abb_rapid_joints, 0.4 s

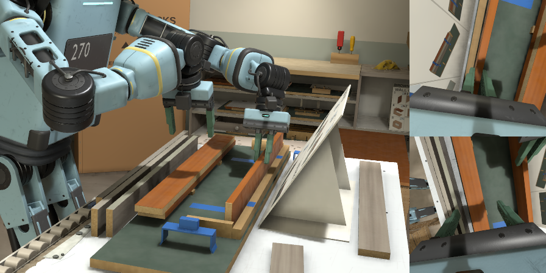R joints 68 36 -60 114 -107 91 -22, 412 -103 165, 4 30 -95, 100 0 4, 85. L joints 81 8 -75 55 -100 74 -47, 569 3 84, 0 -33 -94, -100 1 0, 15. Torso joints 500. Base. Camera 799 -1407 494, -25 94 -25, 96 27 5
T_ROB_R: MoveAbsJ [68.4,36.3,-59.6,114.3,-106.7,91.0,-22.2], vmax, fine, tool0;
T_ROB_R: g_MoveTo 84.6;
T_ROB_L: MoveAbsJ [80.8,7.9,-75.5,55.4,-99.9,73.7,-47.5], vmax, fine, tool0;
T_ROB_L: g_MoveTo 14.5;
Set_torso [499.6];
Set_base [0.0,0.0,0.0];

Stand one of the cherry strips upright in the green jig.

T_ROB_R: MoveAbsJ [65.0,29.4,-63.8,109.5,-111.8,87.0,-20.4], vmax, fine, tool0;
T_ROB_L: MoveAbsJ [79.5,8.2,-75.2,54.8,-99.6,72.2,-48.7], vmax, fine, tool0;
T_ROB_L: g_MoveTo 0.0;
Set_base [-0.2,0.0,0.0];
